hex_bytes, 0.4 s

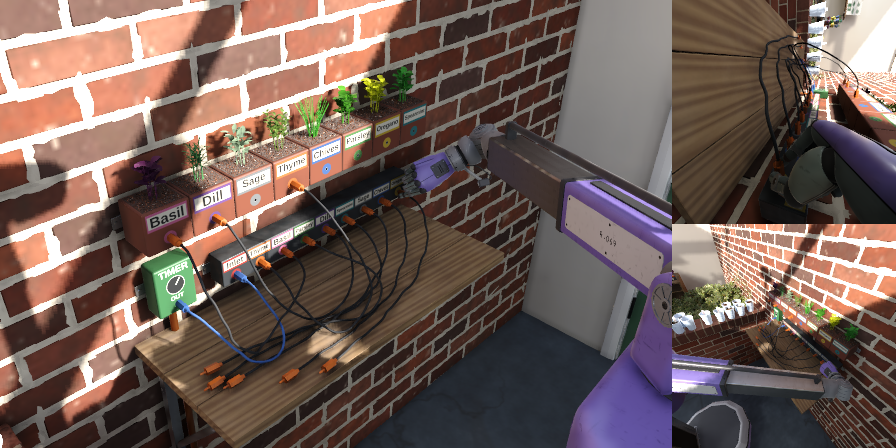R 177 788 1427, -59 65 48, -63 0 -77, 0, tips 18 38 122, 16 64 122, 7 32 69, -9 29 65, -17 31 56. Base. Camera 878, 0 53 85, 100 0 0

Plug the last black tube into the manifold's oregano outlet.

800800800800800800EDE7DE7838117F284E80480080C85D7FF7FF8357F57FF867800800800
